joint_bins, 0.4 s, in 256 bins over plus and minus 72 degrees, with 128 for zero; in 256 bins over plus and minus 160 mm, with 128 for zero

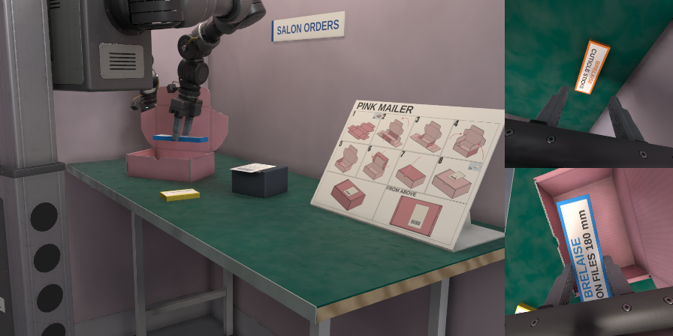R joints 97 -6 -116 87 -49 11 -94, 475 88 137, -5 24 -97, 99 17 -1, 43. L joints 87 38 -109 59 -57 5 104, 679 412 106, 25 -4 -97, 18 98 0, 59. Torso joints 753. Base. Camera -680 -1086 338, 78 60 -18, 61 -79 0

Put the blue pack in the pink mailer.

112 115 119 105 135 127 115 93 128 128 128 128 128 128 128 138 128 128 128 128
